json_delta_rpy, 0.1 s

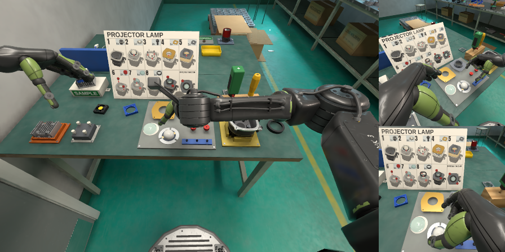R 484 72 148, 17 55 -82, 95 -31 -1, 46, tips 15 5 125, 15 88 126, 6 44 75, -10 40 66, -22 39 60. L 440 293 287, -21 -54 -82, -93 36 1, 96, tips 15 12 123, 21 -106 124, 4 -106 125, -13 -107 122, -28 -104 102. Base. Head -1 51. Camera 99 1 553, 63 -1 -78, -2 -100 0

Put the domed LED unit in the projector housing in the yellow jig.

{"right": {"position": {"x": 2.0, "y": 1.5, "z": -20.2}, "grip": 0.39, "thumb": {"thumb_x": 0.0, "thumb_y": -6.5, "thumb_z": 0.0}, "index": {"index_x": -1.0, "index_y": 12.7, "index_z": 1.0}, "middle": {"middle_x": 0.0, "middle_y": -1.0, "middle_z": 1.0}, "ring": {"ring_x": -1.0, "ring_y": 0.0, "ring_z": 1.0}, "little": {"little_x": 1.0, "little_y": -1.0, "little_z": 1.0}}}
